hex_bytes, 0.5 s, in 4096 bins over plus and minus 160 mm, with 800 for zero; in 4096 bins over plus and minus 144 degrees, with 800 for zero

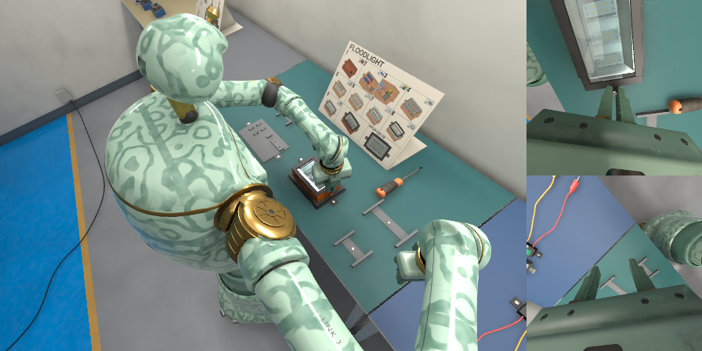R 224 665 153, 0 100 1, -100 0 2, 52. L 90 785 480, 1 100 0, 99 -1 15, 8. Base. Camera 855, -14 81 57, 98 18 0

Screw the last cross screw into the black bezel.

8008008008008008008748117F47FA80380B52DDEF800800800
